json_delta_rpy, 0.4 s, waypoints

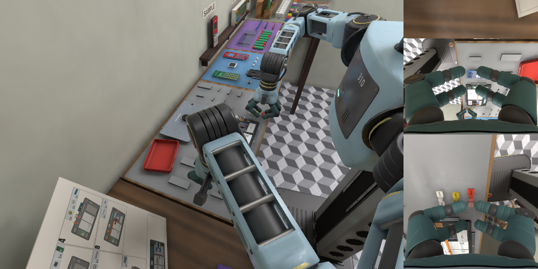R 307 -161 6, 1 9 -100, -99 12 0, 10, tips 19 -13 109, 19 14 109, -19 14 109, -19 -13 109. L 380 246 131, -2 -14 -99, 99 -12 0, 16, tips 19 16 109, 19 -16 109, -19 -16 109, -19 15 109. Base. Camera 318 499 586, 24 -64 -73, -95 -30 -5

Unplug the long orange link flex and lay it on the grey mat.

{"right": {"position": {"x": 39.0, "y": 69.4, "z": 25.7}, "rotation": {"roll": -2.4, "pitch": 0.3, "yaw": 0.0}, "grip": 0.05, "thumb": {"thumb_x": 0.0, "thumb_y": 2.3, "thumb_z": -1.3}, "index": {"index_x": 0.0, "index_y": -3.9, "index_z": -1.4}, "middle": {"middle_x": 0.0, "middle_y": -3.7, "middle_z": -1.4}, "ring": {"ring_x": 0.0, "ring_y": 3.7, "ring_z": -1.4}}, "left": {"position": {"x": 0.2, "y": 0.1, "z": -0.1}, "rotation": {"roll": 0.0, "pitch": 0.0, "yaw": -0.1}, "thumb": {"thumb_x": 0.0, "thumb_y": 0.2, "thumb_z": 0.1}, "index": {"index_x": 0.0, "index_y": -0.3, "index_z": 0.2}, "middle": {"middle_x": 0.0, "middle_y": -0.3, "middle_z": 0.2}, "ring": {"ring_x": 0.0, "ring_y": 0.3, "ring_z": 0.2}}, "base": {"forward": -0.2, "left": -0.2, "turn_left": 0.0}}
